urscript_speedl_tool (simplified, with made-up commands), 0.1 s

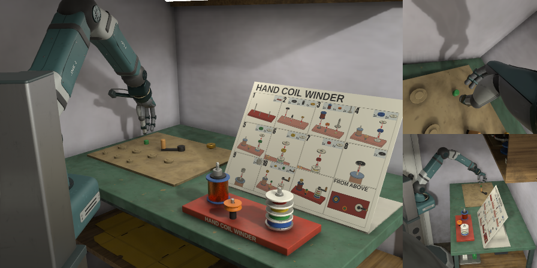R -205 430 1515, 0 100 -1, 25 1 97, 28, tips 15 26 124, 24 68 126, 6 68 125. Base. Camera 495, -1 29 96, 100 4 0

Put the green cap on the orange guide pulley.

speedl(in_tool([-0.002, 0.013, 0.010, -0.02, -0.05, -0.07]), a=5)
rq_move(181)
set_thumb([0.000, 0.000, 0.000])
set_index([0.000, 0.000, 0.000])
set_middle([0.000, 0.000, 0.000])
set_base([0.000, 0.000, 0.00])
